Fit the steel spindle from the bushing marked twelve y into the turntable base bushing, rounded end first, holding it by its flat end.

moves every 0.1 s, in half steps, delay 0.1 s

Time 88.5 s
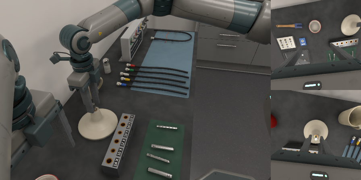C540 R457622374500600500527500596038e522543428 L453594297500600500527500596128e494540224

R520380497
R534380494
R540404492
R538432492
R528462493
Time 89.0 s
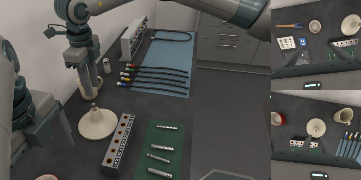C540 R461600373499600500527500596038e526530429 L453594297500600500527500596128e494539223

hold
hold
hold
hold
hold
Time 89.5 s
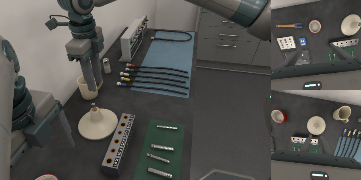C540 R464595372500600500527500596038e527527429 L453595297500600500527500596128e494539224

hold
hold
hold
hold
hold
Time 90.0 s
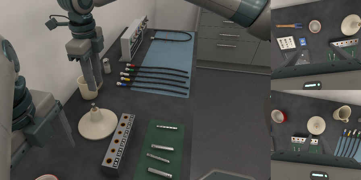C540 R464595372500600500527500596038e527527429 L453595297500600500527500596128e494539224

done
